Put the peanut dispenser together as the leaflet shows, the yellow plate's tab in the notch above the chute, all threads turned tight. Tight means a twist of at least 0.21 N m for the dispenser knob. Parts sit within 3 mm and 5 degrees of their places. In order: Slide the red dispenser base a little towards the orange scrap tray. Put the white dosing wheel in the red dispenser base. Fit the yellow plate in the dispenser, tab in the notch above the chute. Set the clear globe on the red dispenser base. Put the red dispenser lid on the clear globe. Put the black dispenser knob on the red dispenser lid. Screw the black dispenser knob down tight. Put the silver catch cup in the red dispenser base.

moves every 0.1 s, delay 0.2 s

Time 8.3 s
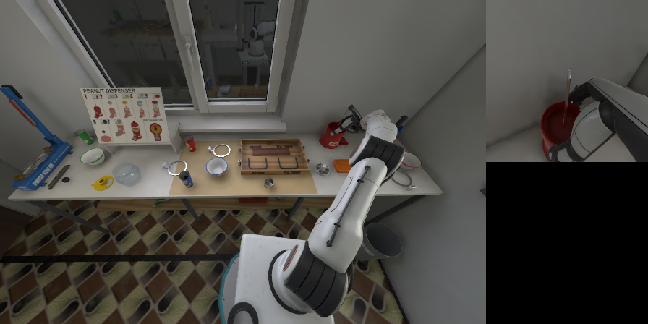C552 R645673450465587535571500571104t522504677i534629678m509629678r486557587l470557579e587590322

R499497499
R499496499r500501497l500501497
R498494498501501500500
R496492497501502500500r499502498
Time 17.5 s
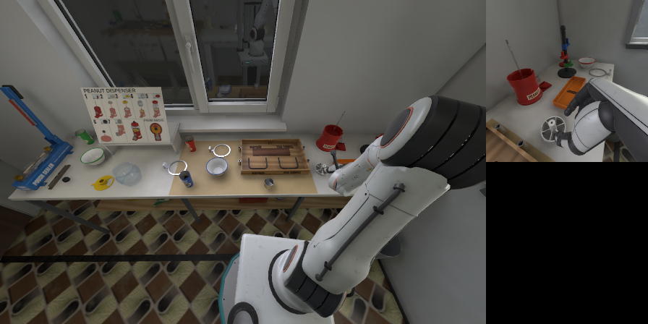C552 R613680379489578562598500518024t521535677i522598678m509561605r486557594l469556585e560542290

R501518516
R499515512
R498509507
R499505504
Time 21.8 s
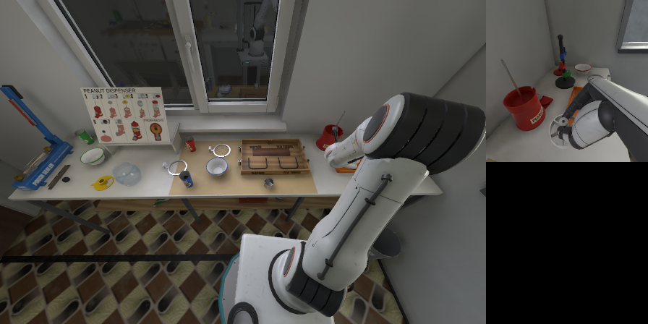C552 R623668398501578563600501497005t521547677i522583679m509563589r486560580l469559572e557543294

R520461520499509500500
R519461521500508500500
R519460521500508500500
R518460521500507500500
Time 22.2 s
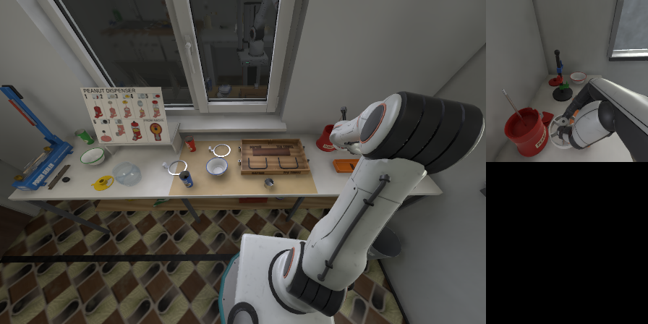C552 R632653407510578562599500484005t521547677i522583679m509563589r486560580l469559572e555543294

R518460521500507500500
R517461520500507499500
R515463519500506499500
R512469515501504500500
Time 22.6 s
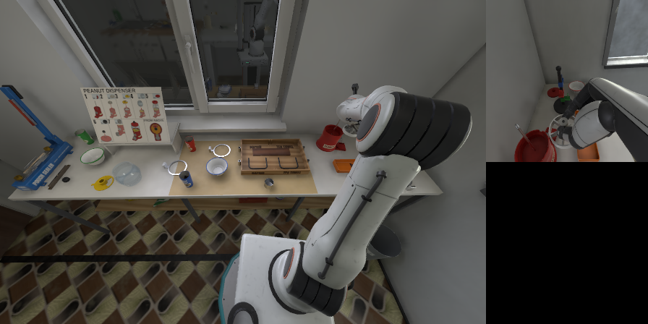C552 R641635416516578560596501473005t521547677i522583679m509563589r486560580l469559572e556544298

R509478510501503500500
R505489505
R501495502
hold
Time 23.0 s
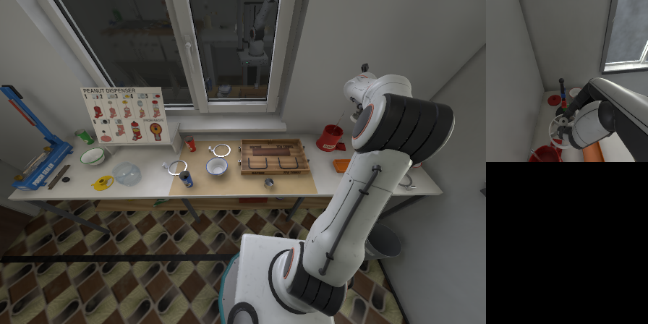C552 R646623422520578559594501467005t521547677i522583679m509563589r486560580l469559572e558547302

hold
hold
hold
hold
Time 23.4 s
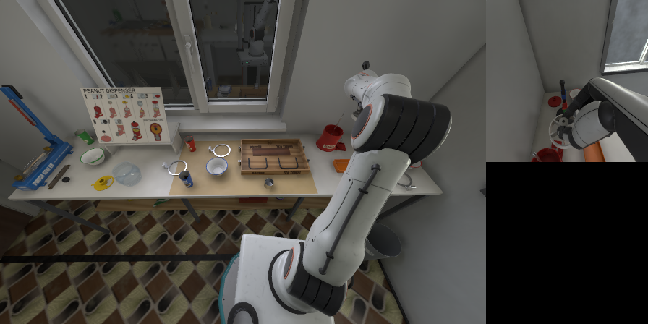C552 R647622424521578559594500466005t521547677i522583679m509563589r486560580l469559572e558548302

R499498498
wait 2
R500499499
hold
R499499500
R497499503
R495499508
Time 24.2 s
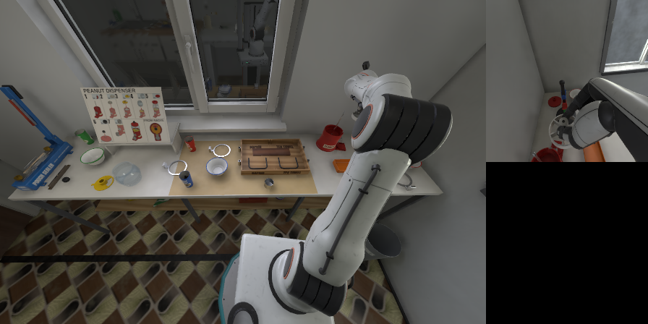C552 R647622423521578559594500466005t521547677i522583679m509563589r486560580l469559572e558548302

R492499515
R490499521
R488498524
R488498524
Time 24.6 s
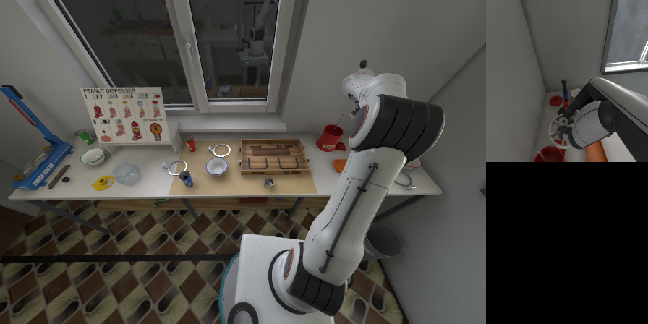C552 R646622426521578559594500466005t521547677i522583679m509563589r486560580l469559572e558549305

R489498523
R490499520501500499500
R491500516
R494500511
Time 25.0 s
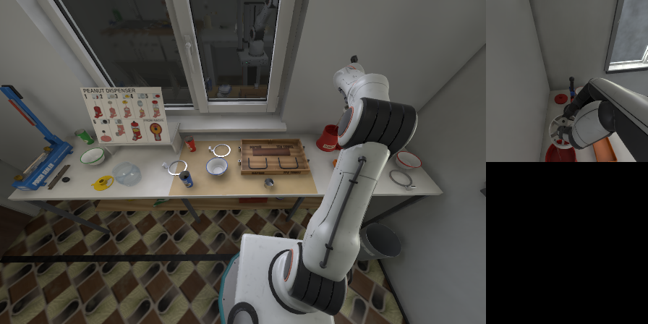C552 R640621438521578559594500466005t521547677i522583679m509563589r486560580l469559572e558555312

R497501506
R498503503
R499504501
R499505500
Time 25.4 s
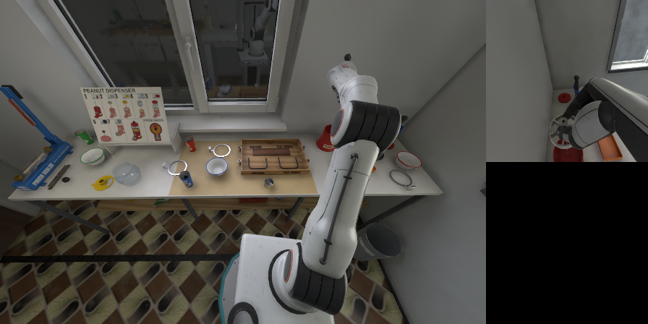C552 R638622443522578559594499466005t521547677i522583679m509563589r486560580l469559572e557559316

R500506499
R500507498
R500507498
R499506499
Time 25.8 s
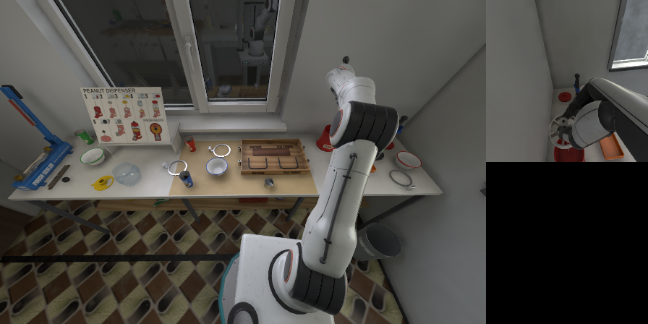C552 R637624444522578559594500466005t521547677i522583679m509563589r486560580l469559572e558560317

R499504499
R500502499
R500500499
hold
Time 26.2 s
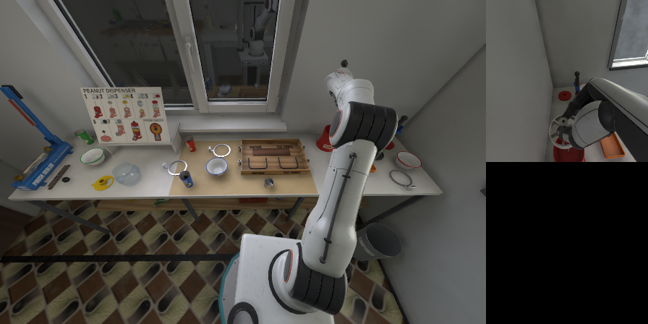C552 R637628444522578559594500466005t521547677i522583679m509563589r486560580l469559572e558560317

hold
R500500499
R500502499
R500506498
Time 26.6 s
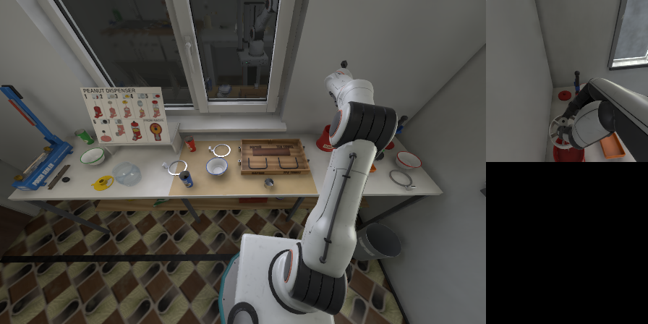C552 R637628444522578559594500466005t521547677i522583679m509563589r486560580l469559572e558560317

R499509498
R500513498
R500515499
R500517499
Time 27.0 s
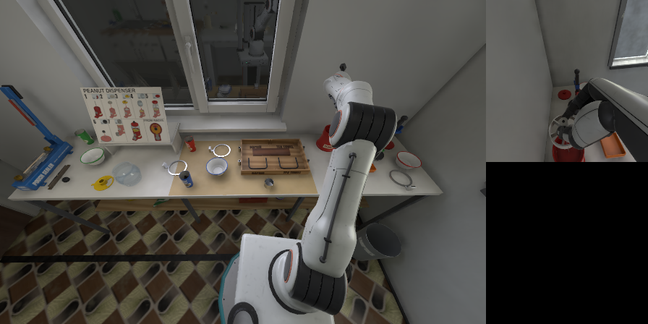C552 R637632444522578559594500466005t521547677i522583679m509563589r486560580l469559572e558561318

R499518499t503515496m500501500r499501499
R500520499
R500519499
R500517499
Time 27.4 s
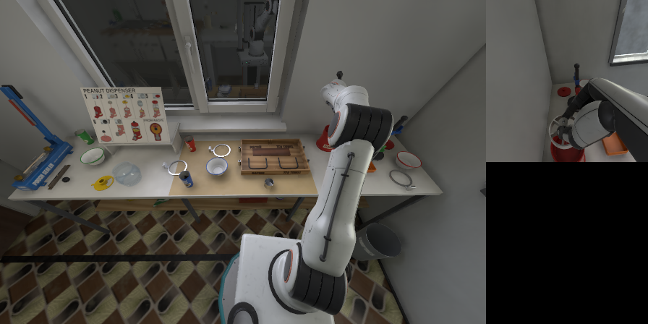C552 R637640444522578559594500466005t522547677i522583679m509564589r486561579l469559572e558562319

R500518499
R500520500
R500520500
R500519500
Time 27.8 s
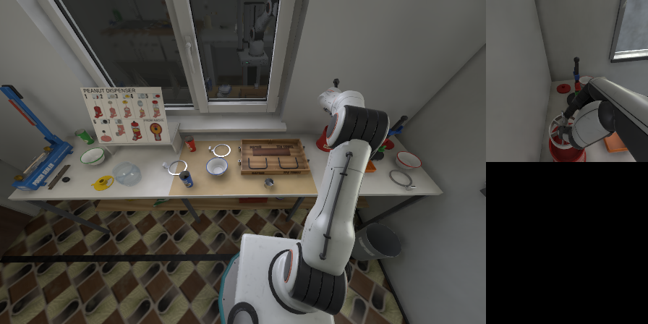C552 R637648444522578559594500466005t521547677i522583679m509564589r485561579l469559572e559565321

R500519500
R501519501
R501518501
R500519500
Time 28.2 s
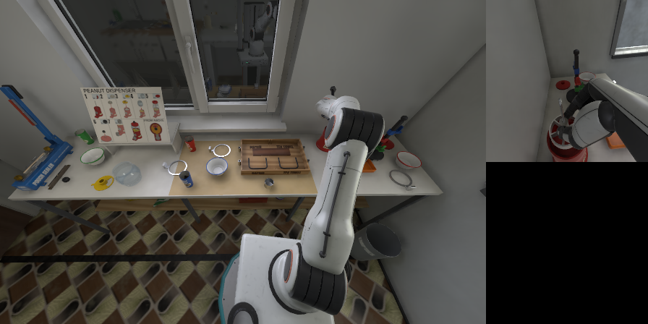C552 R637657444522578559594500466005t521547677i522583679m509564589r485561579l469559572e560568323

R500517500
R500515501
R501512501
R501508501
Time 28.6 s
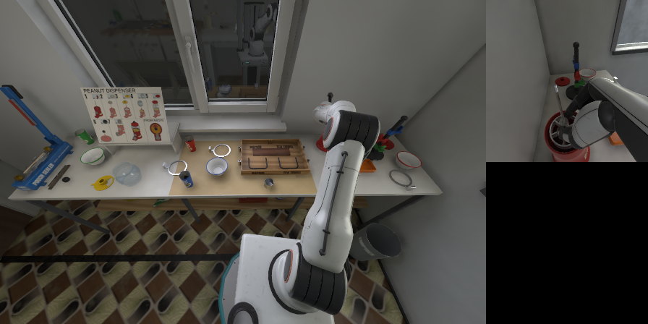C552 R637664444522578559594500466005t521547677i522583679m509564589r485561579l469559572e561571325

R501504501t503511497i502489496
Rt501504499i501496499
Rt500499500i500501500
Rt500499500i500502500
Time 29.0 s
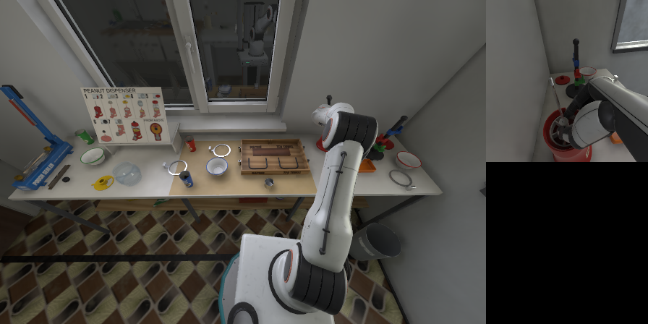C552 R637667444522578559594500466005t521547677i522583678m509564589r485561579l469559572e561572327

Rt500496500i499506500m500499502r500499502l500499502
Rt500492500i499510500m500501505
Rm500500507r500498508l501497507
R499499499t500497500i499505500m500496508r500498506l501499505
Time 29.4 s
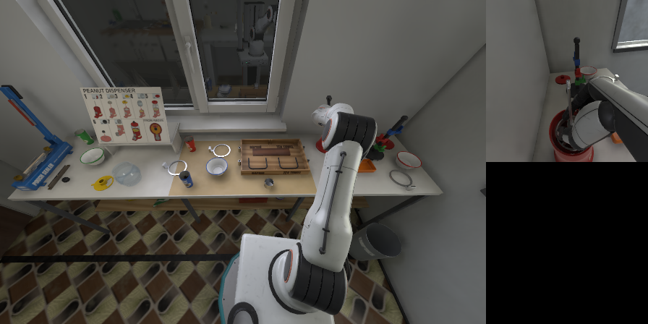C552 R637668444521578559594500466008t521545677i522585678m509564590r485560580l469559573e561573326

Rm499498509r500499504l502497505
Rm499499507r500500503l501498504
R500499499m499501505r500500503
Rm500500503r500500503l501500503
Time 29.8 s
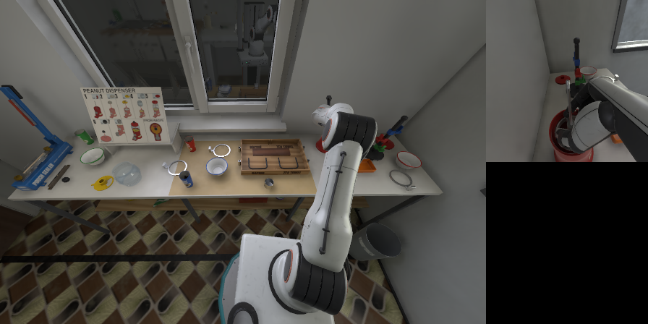C552 R637668444522578559594500466016t521540677i521594678m509561601r486558587l470555580e561573327

Rr500500503
Rr500500503l500501502
hold
Rt500497500i500502500r500499502
R499495497t500495500i500504500m499501501
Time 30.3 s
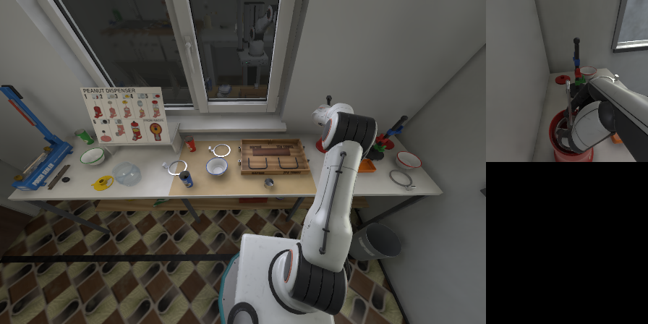C552 R637668444522578559594500466016t521540677i521594678m509561605r486558593l469555584e561573327

R498491494l501500500
R496484490i500502500
R495478487
R494472484
R494470482t500498500i500502500
